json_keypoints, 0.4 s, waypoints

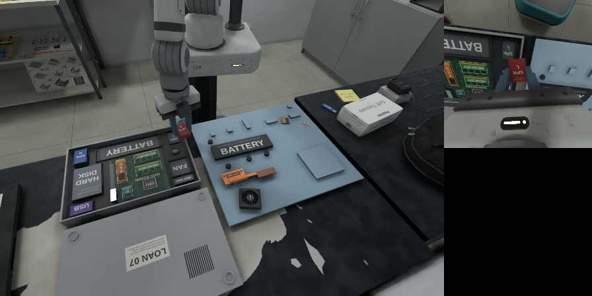R 459 -116 71, 0 1 -100, -38 93 1, 33. Base. Camera 942 -93 536, -64 13 -76, 17 99 3
{"arm": {"points": [459.7, -117.1, 190.9, 469.1, -140.8, 70.8, 449.2, -92.1, 71.1]}, "base": [0.0, 0.0, 0.000]}

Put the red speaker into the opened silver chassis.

{"arm": {"points": [435.1, -149.6, 172.9, 439.0, -170.3, 53.0, 431.3, -129.4, 52.9]}, "base": [0.0, 0.0, -0.001]}
